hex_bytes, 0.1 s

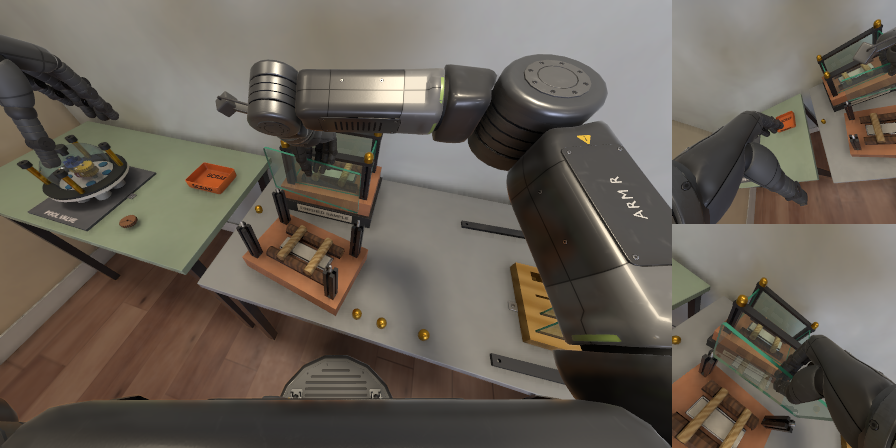R -57 333 424, 2 100 2, 32 -3 95, 0, tips 15 36 125, 21 51 126, 4 51 124, -13 49 122, -28 49 109. L -356 177 301, 0 100 0, 0 0 -100, 96, tips 15 12 123, 21 -106 124, 4 -106 125, -13 -107 122, -28 -104 102. Base. Head 0 51. Camera 649, 0 79 62, 100 0 0

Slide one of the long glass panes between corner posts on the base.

800800800800800800FFF800800800800800800800800800800800800800800800800800800800800800000800800800800800800800800800800800800800800800800800800800800
